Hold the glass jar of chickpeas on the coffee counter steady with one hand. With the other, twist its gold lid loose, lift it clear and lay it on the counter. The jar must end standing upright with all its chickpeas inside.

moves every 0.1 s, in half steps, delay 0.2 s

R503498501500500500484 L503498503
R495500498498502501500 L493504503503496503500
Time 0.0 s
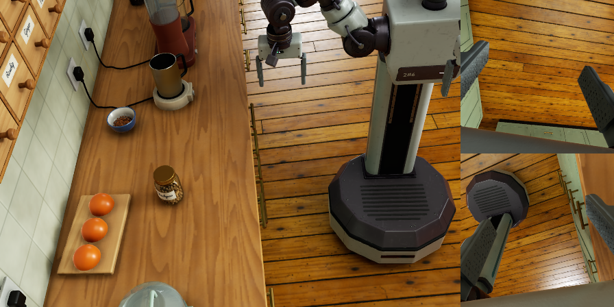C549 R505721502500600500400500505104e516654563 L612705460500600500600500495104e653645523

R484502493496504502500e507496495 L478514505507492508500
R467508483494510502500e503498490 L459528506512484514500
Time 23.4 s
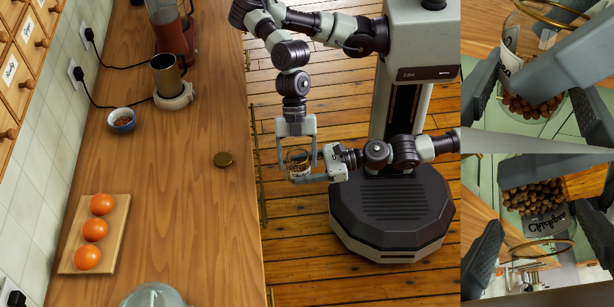C549 R511763459500583444600500499078e484691553 L506768462401510493493500600070e640754472

R502496504500500500490
R501496502500500500490
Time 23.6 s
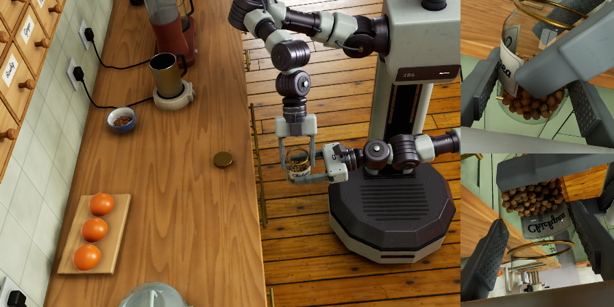C549 R511763459500583444600500499070e484691553 L506768462401510493493500600070e640754472

R503498501500500500490
hold
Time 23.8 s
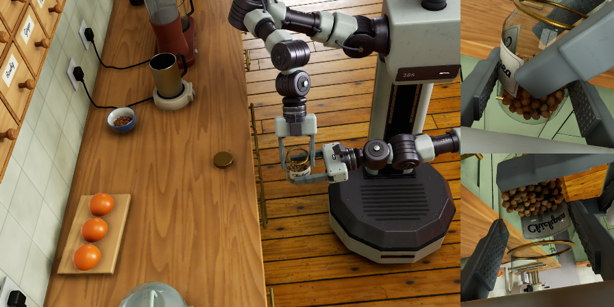C549 R511763459500583444600500499070e484692553 L506768462401510493493500600070e640754472

hold
R502496504
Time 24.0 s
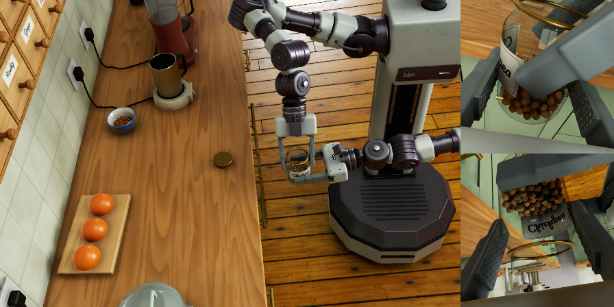C549 R511763459500583444600499499069e484692553 L506768462401511493493500600070e640754472

hold
hold
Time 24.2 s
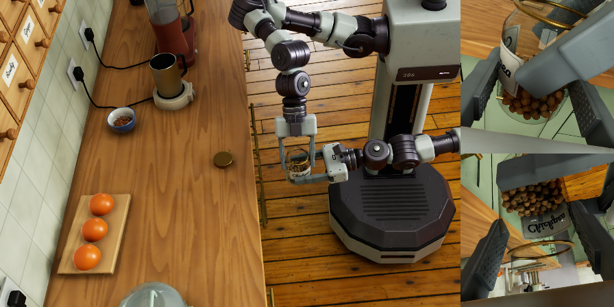C549 R511764459500583444600499499069e484691553 L506768462401510493493500600070e640754472

hold
L503496501498500501512
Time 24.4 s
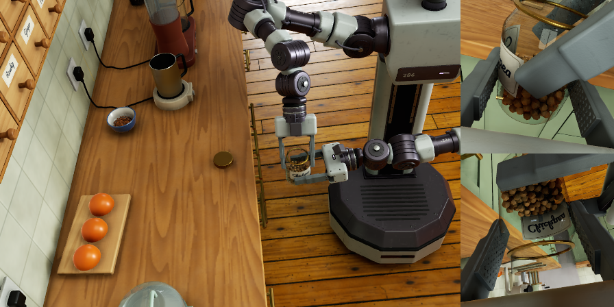C549 R511763459500583444600499499069e484692553 L506768462401511493493500600070e640754472

hold
L503498503
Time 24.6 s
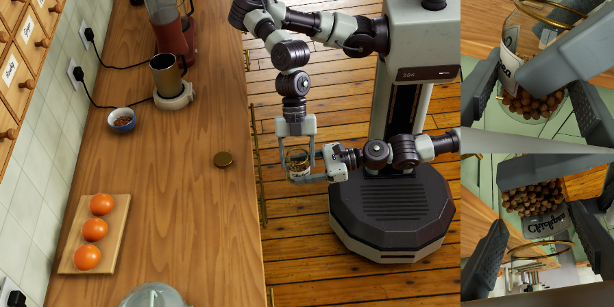C549 R511763459500583444600499499069e484692553 L506768462401511493493500600070e640754472

hold
R492494501 L503498503500500500522
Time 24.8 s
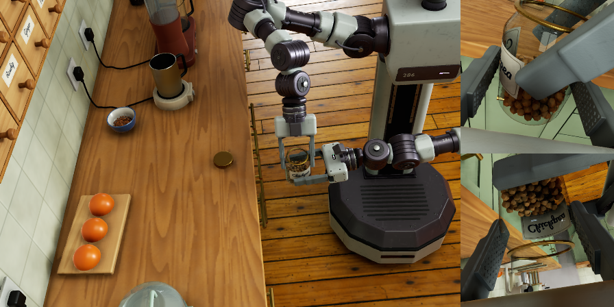C549 R511764459500583444600499499069e484692553 L506767461401510493493500600082e640754472

R472494501
R443492497498502501500
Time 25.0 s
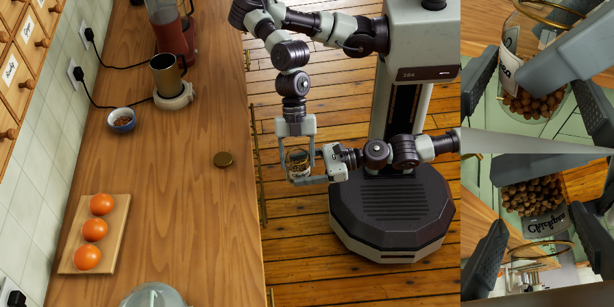C549 R511764459500583444600499499069e484692553 L506768462401510493493500600083e640754472

R412492497498504501500
R392490494498510501500
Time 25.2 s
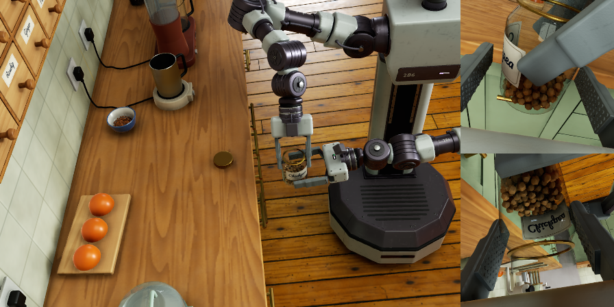C549 R507763459500583444600499499069e484693554 L506767462401510493493500600099e640754472

R381490494501516502500
R377492494501522502500
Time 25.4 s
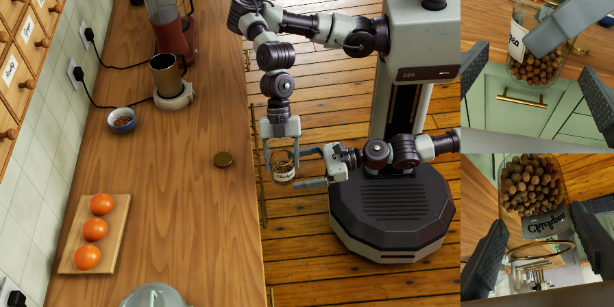C549 R497763458499582443600499497069e482698556 L506768462401510493493500600104e640754472

R377494496501526502500
R377498496499526503500
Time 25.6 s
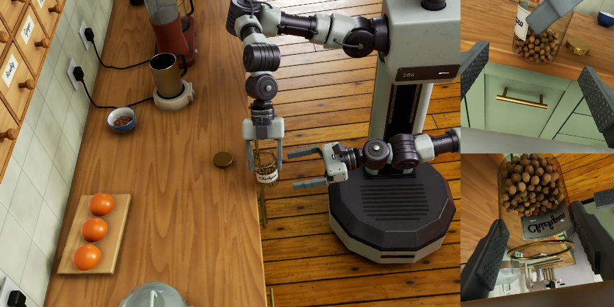C549 R485762457496583444600499492069e481700558 L506768462401511493493500600104e640754472

R377498496499526503500
R375498495499526503500
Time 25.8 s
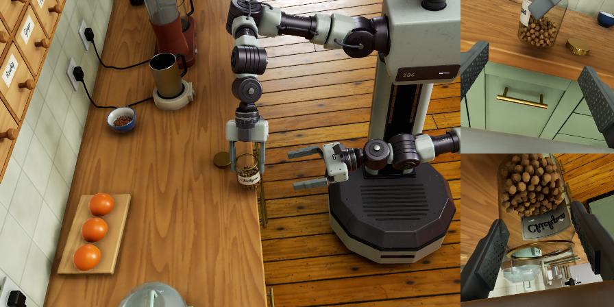C549 R473762457491583445598499483069e481701558 L506768462401510493493500600104e641754472

R377496494499526503500
R377496496499526503500
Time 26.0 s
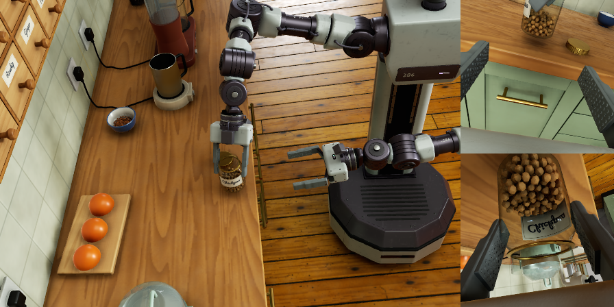C549 R460763456486583446597499474069e481700556 L506768462401510493493500600104e641754472

R377494496498526501500
R381498494498524501500
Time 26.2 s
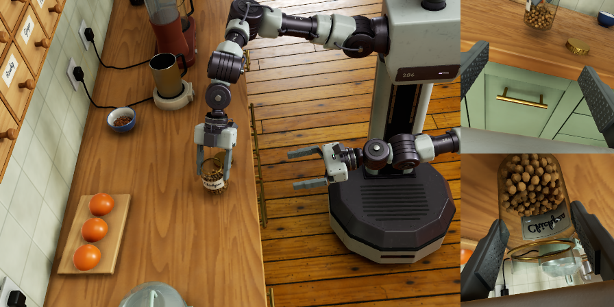C549 R448763455481583447594500466069e482699553 L506768462401510493493500600104e641754472

R385502493499524503500
R403508494499518503500
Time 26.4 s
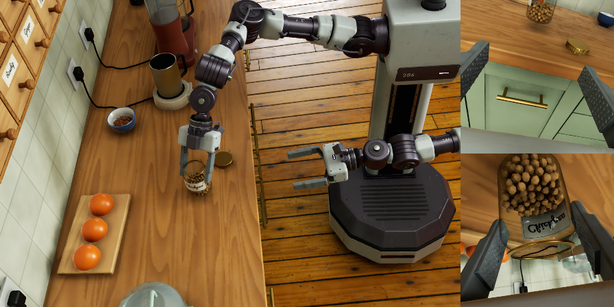C549 R435763455477583449591499458069e482698548 L506768462401510493493500600104e641754472

R431512496499510503500
R462512498 L503498503
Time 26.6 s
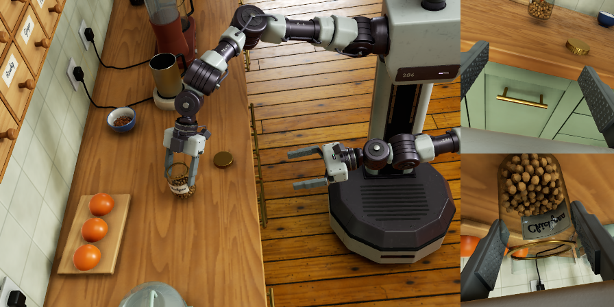C549 R423764454473583451587499451069e484697540 L506768462401510493493500600104e641754472

R487504501
hold
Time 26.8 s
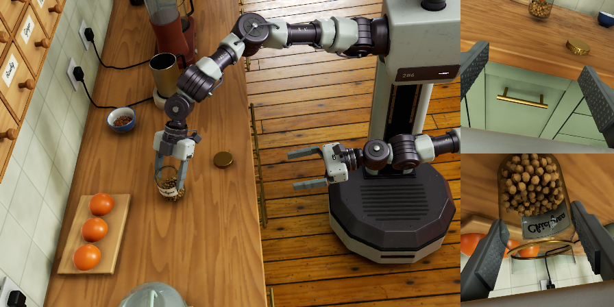C549 R417766454472583452586500449069e485699534 L506768461401511493493500600104e641754472

hold
hold
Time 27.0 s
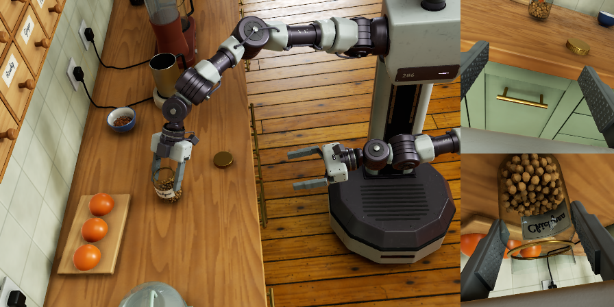C549 R416767454472583451586500449069e485700532 L506768462401510493493500600104e641754472

hold
hold
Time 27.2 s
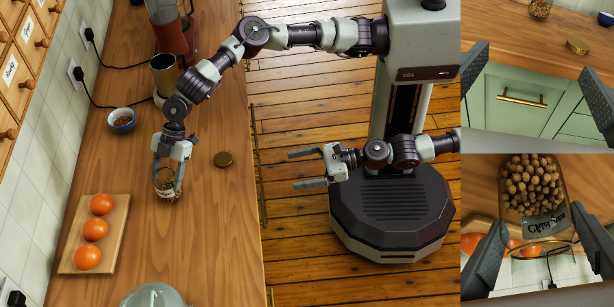C549 R416767454471583451586500449069e485700532 L506768462401510493493500600104e641754472

hold
R505502502
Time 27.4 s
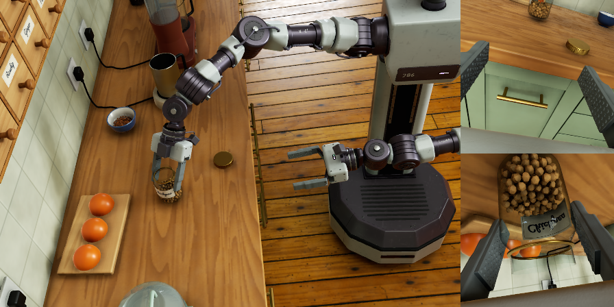C549 R416767454471583451586500449069e485700532 L506768462401510493493500600104e641754472

R505510502
R504512505
R503506503500502500513
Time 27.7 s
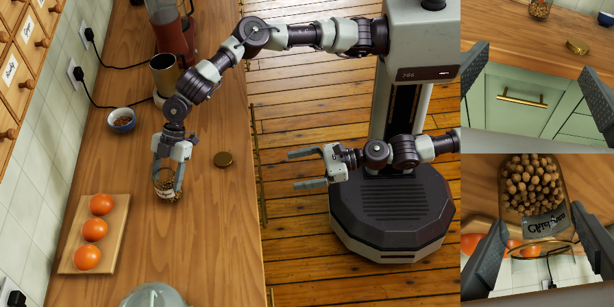C549 R416767453471583451586500449069e485701532 L506768462401510493493500600104e641754472

hold
hold
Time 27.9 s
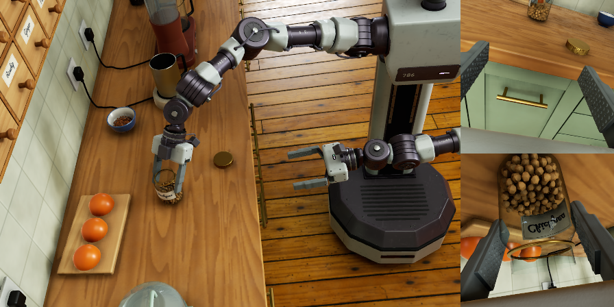C549 R416769453471583452586500449069e484701532 L506768462401510493493500600104e641754472

R504498505
hold
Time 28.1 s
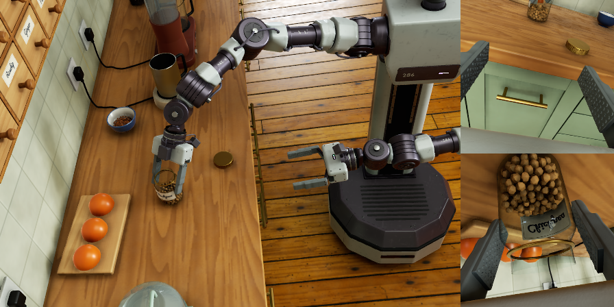C549 R416769453471583452586500448077e484701532 L506768462401510493493500600104e641754472

hold
hold
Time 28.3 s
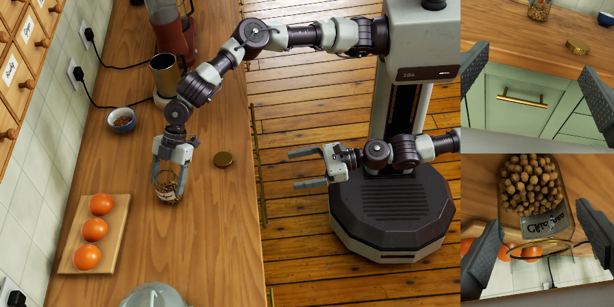C549 R416770453471583452586500448082e484702532 L506768462401510493493500600104e641754472

hold
hold
R504496505
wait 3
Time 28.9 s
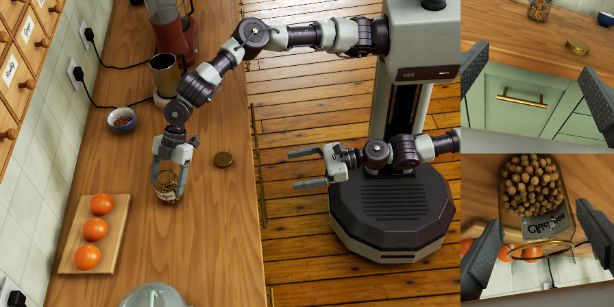C549 R416770453471583452586500448082e484702532 L506768462401510493493500600104e641754472

R509478511500500500522
R514454518
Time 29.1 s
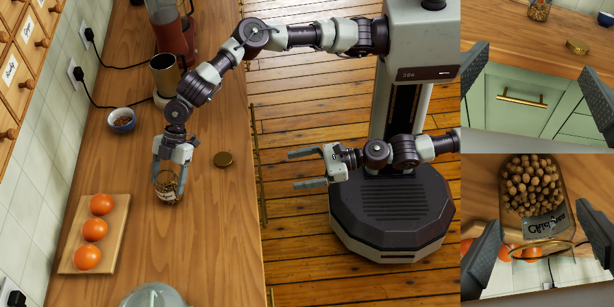C549 R416770454471583452586500448082e484701532 L506768462401510493493500600104e641754472

R521422530
R527402539
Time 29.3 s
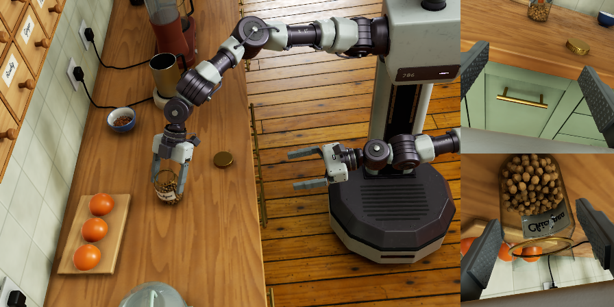C549 R416768454471583452586500448084e484701533 L506768461401510493493500600104e641754472

R529390544
R526394543500500500500
